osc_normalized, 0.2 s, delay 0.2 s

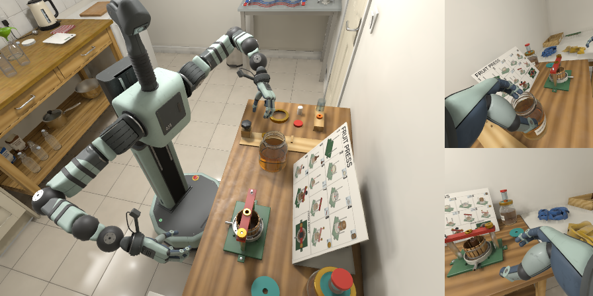R 439 -363 147, 26 79 -56, 95 -32 -1, 56, tips 12 5 105, 19 73 106, 5 74 105, -8 34 55. L 427 186 239, -5 -51 -86, -94 32 -13, 54, tips 13 -6 105, 20 -72 105, 5 -73 105, -8 -33 56. Base. Camera 774 -509 894, -43 52 -74, 84 54 -10

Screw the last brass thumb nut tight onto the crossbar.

[0.000, 0.000, 0.000, 0.000, 0.000, 0.000, -0.38, 0.000, 0.000, 0.000, 0.000, 0.000, 0.000, 0.000, 0.000, 0.000, 0.000, 0.000, 0.000, -0.024, 0.094, -0.181, 0.136, -0.058, -0.171, -0.33, 0.000, 0.000, 0.000, 0.000, 0.000, 0.000, 0.000, 0.000, 0.000, 0.000, 0.000, 0.000, 0.000, 0.000, 0.000]
